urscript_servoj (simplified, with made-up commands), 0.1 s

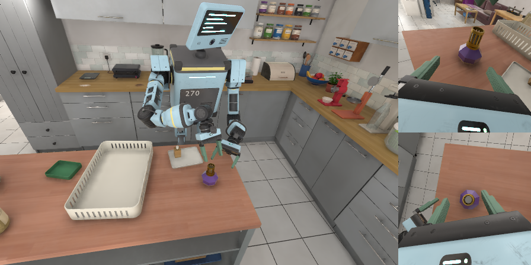R joints 81 19 -59 90 -135 87 39, 605 -63 176, 48 16 -86, 30 -95 -1, 75. L joints 28 4 -20 101 38 -48 150, 547 21 69, 66 -66 -36, -71 -71 -1, 110. Torso joints 480. Base. Camera 1198 -322 744, -79 24 -57, 25 97 6
right: servoj([1.4164, 0.3236, -1.0225, 1.5640, -2.3648, 1.5211, 0.6855])
right: rq_move(81)
left: servoj([0.4947, 0.0680, -0.3477, 1.7649, 0.6560, -0.8362, 2.6226])
left: rq_move(0)
set_torso([0.480])
set_base([0.000, 0.000, 0.0000])

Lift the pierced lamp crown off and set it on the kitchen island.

left: servoj([0.5274, 0.0317, -0.3745, 1.6852, 0.6618, -0.8131, 2.5932])
